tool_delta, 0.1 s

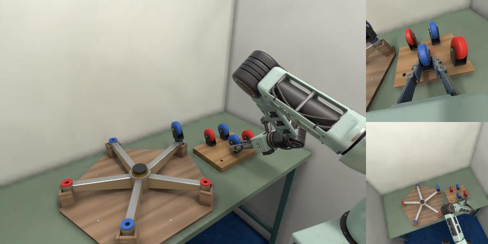R 253 578 899, -50 57 65, 79 0 61, 33. Base. Camera 647, 1 46 89, 100 -1 0

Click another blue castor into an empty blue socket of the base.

R522500485500500500467
